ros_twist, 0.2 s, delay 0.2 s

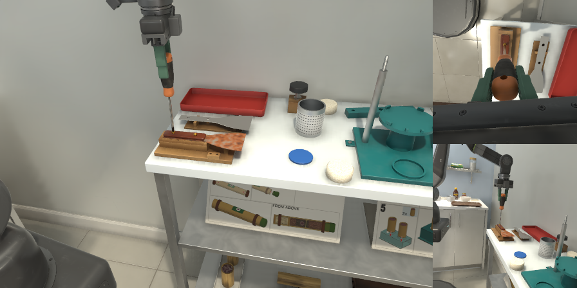R 522 -61 217, 0 0 -100, 95 31 0, 31. Base. Camera -61 -446 492, 74 34 -58, 39 -92 -5

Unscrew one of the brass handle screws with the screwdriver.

twist: {linear: {x: 0.004, y: 0.004, z: 0.000}, angular: {x: 0.00, y: 0.01, z: 2.07}}
gripper: {position: 0.000}
cmd_vel: {linear: {x: 0.000, y: 0.000}, angular: {z: 0.00}}
